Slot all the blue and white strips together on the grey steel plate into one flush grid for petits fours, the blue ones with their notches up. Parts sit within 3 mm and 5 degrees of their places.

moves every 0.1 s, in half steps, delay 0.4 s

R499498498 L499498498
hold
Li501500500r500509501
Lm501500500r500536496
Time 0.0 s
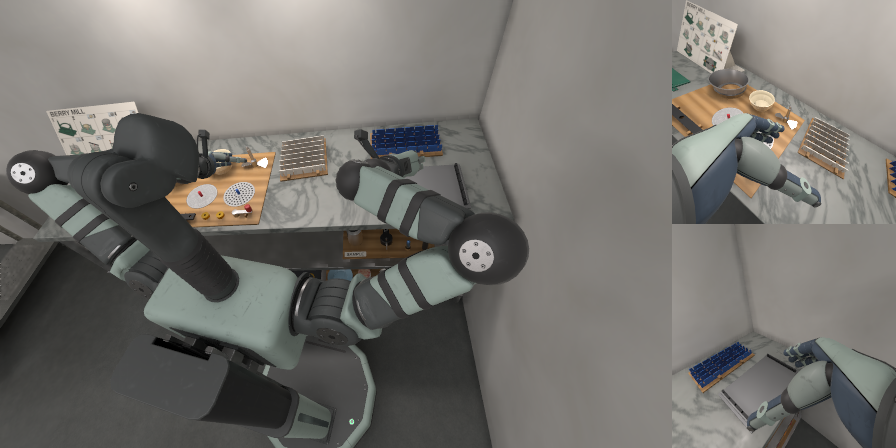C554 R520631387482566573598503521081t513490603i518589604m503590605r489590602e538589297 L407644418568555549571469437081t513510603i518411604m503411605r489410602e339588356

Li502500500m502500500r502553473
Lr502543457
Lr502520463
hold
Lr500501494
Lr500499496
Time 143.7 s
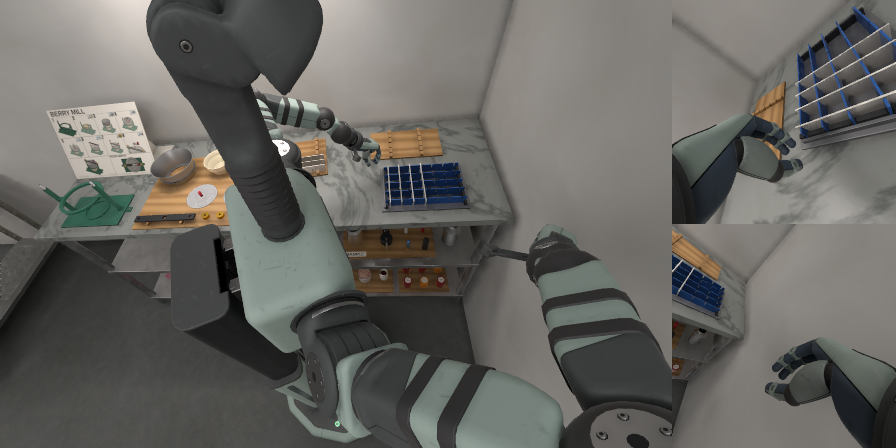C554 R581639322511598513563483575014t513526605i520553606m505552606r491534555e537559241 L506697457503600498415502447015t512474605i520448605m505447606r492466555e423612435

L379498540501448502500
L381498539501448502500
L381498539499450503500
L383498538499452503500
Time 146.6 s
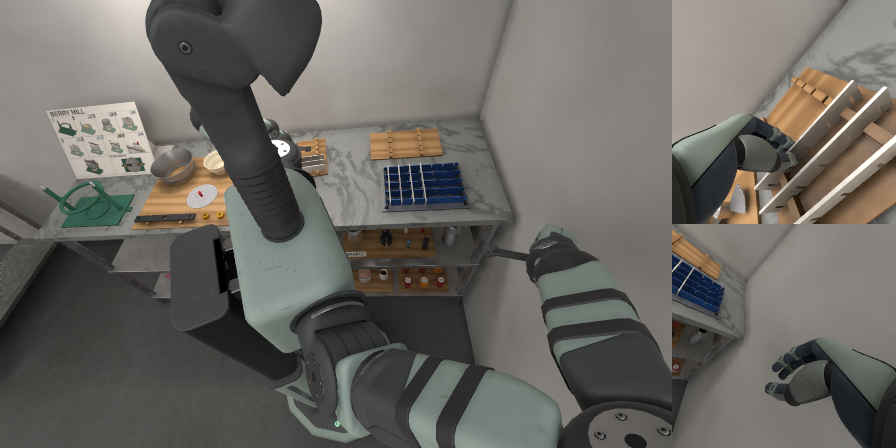C554 R581639322511598513563483575014t513526605i520553606m505552606r491534555e537559241 L434708483500600500507500400000t512467605i520455606m506454606r492466555e402609420

L501476497
L499456498
L496442497i500501499r500500501
L498448496t501497499m499501499
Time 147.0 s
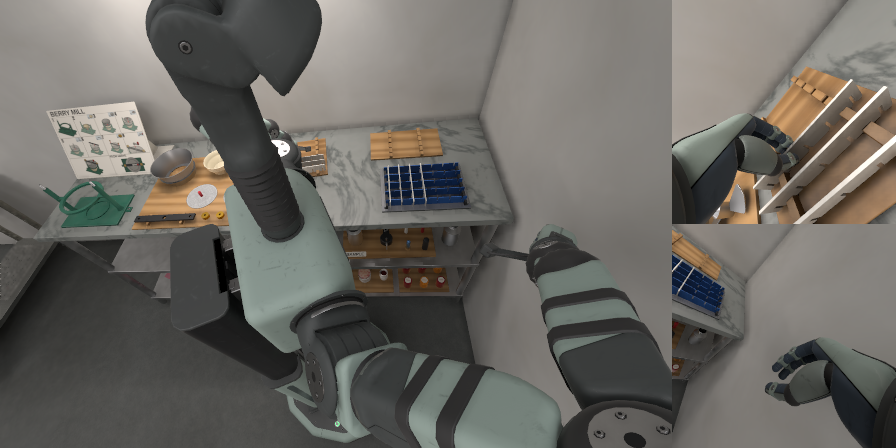C554 R581639322511598513563483575014t513526605i520553606m505552606r491534555e537559241 L434708483500600500507500400000t512466604i520454606m506454606r492466552e402609420

L499466498
L499484498499500498500m500501500
hold
hold
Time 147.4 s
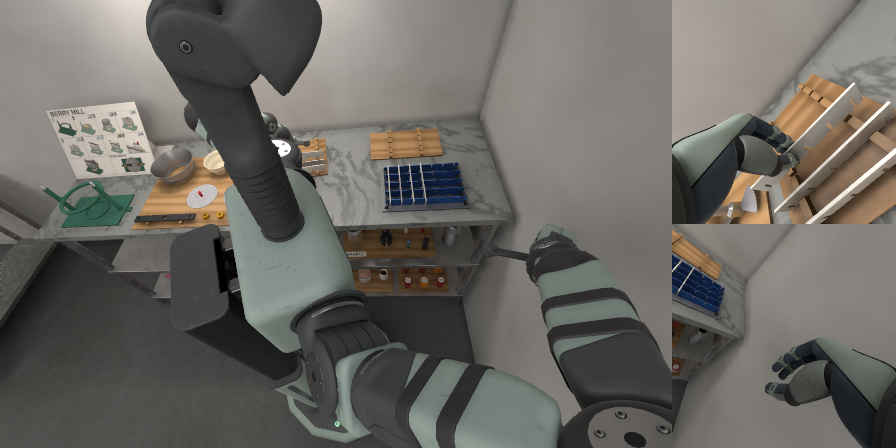C554 R581639322511598513563483575014t513526605i520553606m505552606r491534555e537559241 L434698483500600500507500400000t512467605i520454605m506454605r492465552e399605416

hold
L508496494500504500500t500498499
L522494489500510500500
L551494481502520499500
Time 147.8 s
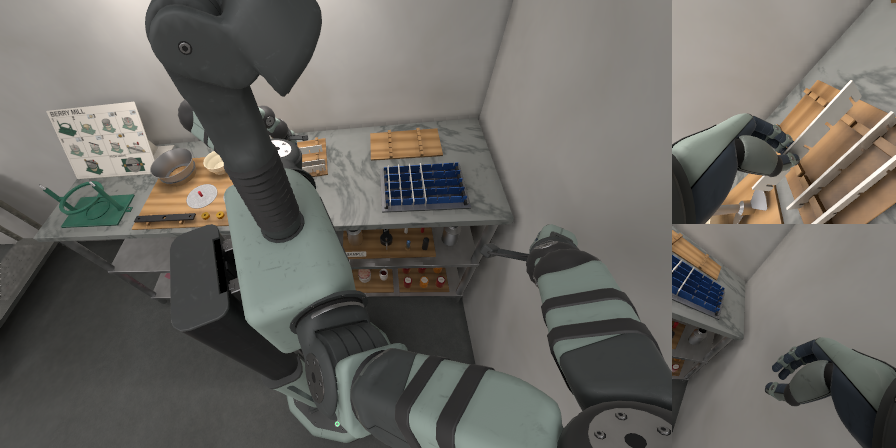C554 R581639322511598513563483575014t513526605i520553606m505552606r491534555e537559241 L434696483500600500507500400001t513467604i520454605m505454606r492465552e398604415

L581494474502530499500
L605496464499540498500
L618498460499546498500
L620498459499546498500
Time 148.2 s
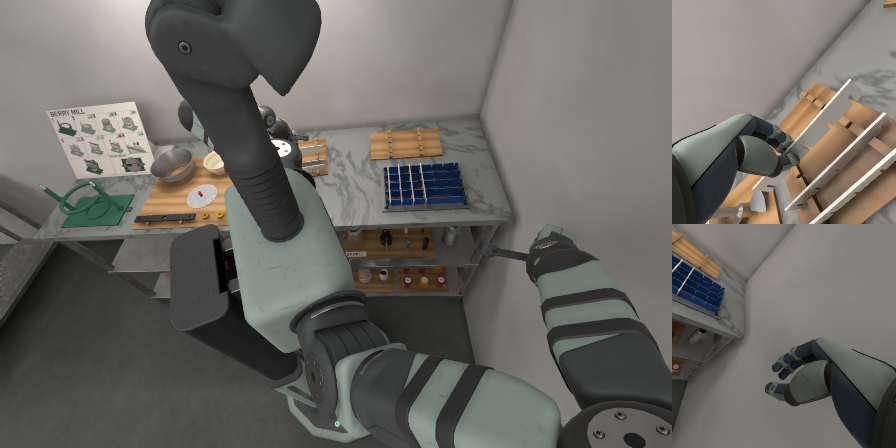C554 R581639322511598513563483575014t513526605i520553606m505552606r491534555e537559241 L436695482500600500504500400001t512467604i520454605m506454606r492465552e398604416

L620498459501546497500
L620498459501546497500
L620498459499546498500
L620498459499546498500
